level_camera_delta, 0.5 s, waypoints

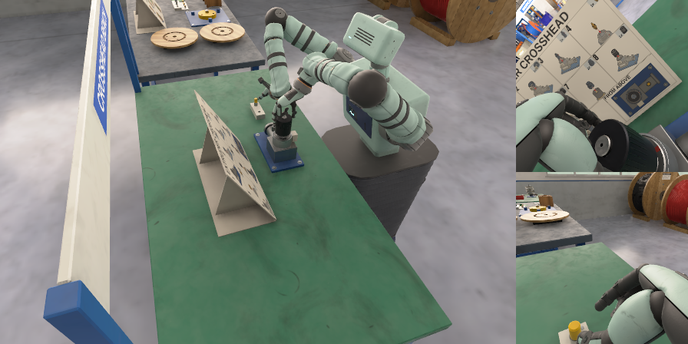R 26 764 1219, -62 71 32, 46 0 89, 16, tips 12 19 104, 13 60 106, 5 36 62. L 100 670 925, 1 100 1, 90 -1 44, 43, tips 13 -1 105, 12 -76 105, 5 -37 58. Base. Camera 849, 1 71 70, 100 -1 0

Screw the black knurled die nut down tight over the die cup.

R500500500500500500501t499500500i500500500m500500500 L500500500498364500499t500500500i500500500m500500504 B500500500
